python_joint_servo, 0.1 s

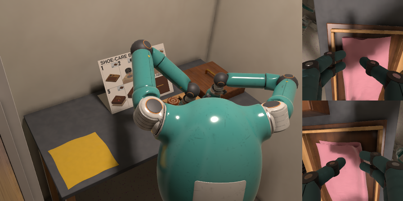R joints 79 54 -74 114 70 -75 -130, 443 -112 62, 18 10 -98, -85 -48 -21, 24, tips 0 -21 146, 12 20 147, -12 20 146. L joints 116 34 -110 122 -99 61 142, 340 43 67, 15 8 -99, 86 49 17, 24, tips 0 21 146, 12 -20 147, -12 -20 146. Torso joints 471. Base. Camera -805 304 1145, 77 -7 -63, -5 -100 5
right.servo_j([1.385, 0.947, -1.298, 1.995, 1.222, -1.305, -2.275])
right.gripper.move(0.024)
right.move_thumb(0.000, -0.021, 0.146)
right.move_index(0.012, 0.020, 0.147)
right.move_middle(-0.012, 0.020, 0.146)
left.servo_j([2.019, 0.596, -1.912, 2.138, -1.726, 1.065, 2.481])
left.gripper.move(0.024)
left.move_thumb(0.000, 0.021, 0.146)
left.move_index(0.012, -0.020, 0.147)
left.move_middle(-0.012, -0.020, 0.146)
torso.move(0.471)
base.move(0.000, 0.000, 0.000)

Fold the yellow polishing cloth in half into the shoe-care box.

right.servo_j([1.448, 0.866, -1.270, 1.928, 1.287, -1.395, -2.129])
right.gripper.move(0.041)
right.move_thumb(0.000, -0.030, 0.146)
right.move_index(0.012, 0.029, 0.147)
right.move_middle(-0.012, 0.029, 0.146)
left.servo_j([2.035, 0.728, -1.908, 2.106, -1.640, 1.048, 2.158])
left.gripper.move(0.041)
left.move_thumb(0.000, 0.030, 0.146)
left.move_index(0.012, -0.029, 0.147)
left.move_middle(-0.012, -0.029, 0.146)
